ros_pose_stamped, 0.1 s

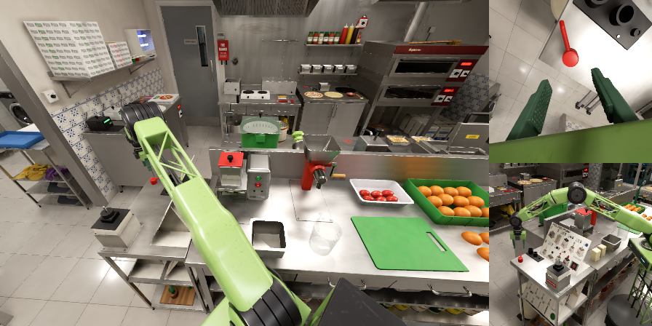R 1096 -118 135, 0 0 -100, -100 2 0, 62. Camera 0 131 871, 55 -58 -60, -73 -69 0
pose: {position: {x: 1.0956, y: -0.1183, z: 0.1355}, orientation: {x: 0.699, y: -0.716, z: 0.000, w: 0.001}}
gripper: {position: 0.0617}

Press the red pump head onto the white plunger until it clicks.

pose: {position: {x: 1.0948, y: -0.1176, z: 0.0985}, orientation: {x: 0.698, y: -0.716, z: 0.000, w: 0.001}}
